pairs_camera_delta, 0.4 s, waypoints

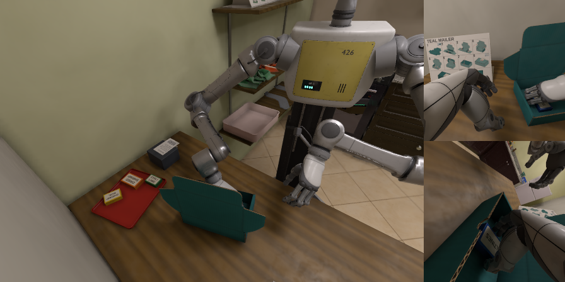R 61 285 779, -8 96 27, 93 16 -32, 66, tips 12 11 134, 25 95 136, 7 90 135, -11 91 132. L 254 169 682, -40 65 64, 18 -63 75, 58, tips 13 -14 134, 25 -88 135, 7 -88 135, -11 -88 131. Base. Camera 1599, -7 -77 -63

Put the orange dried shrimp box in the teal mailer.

R: position x=-10 y=-56 z=-43 rotation rx=+0.1 ry=+0.2 rz=+0.5 grip=-2 thumb thumb_x=+0 thumb_y=+0 thumb_z=+0 index index_x=-1 index_y=-4 index_z=+0 middle middle_x=+0 middle_y=+0 middle_z=+0 ring ring_x=+0 ring_y=+0 ring_z=+0 | L: position x=+0 y=+0 z=+0 grip=-1 thumb thumb_x=+0 thumb_y=+0 thumb_z=+0 index index_x=+0 index_y=+0 index_z=+0 ring ring_x=+0 ring_y=+0 ring_z=+0 | base forward=+0 left=+0 turn_left=+0.0
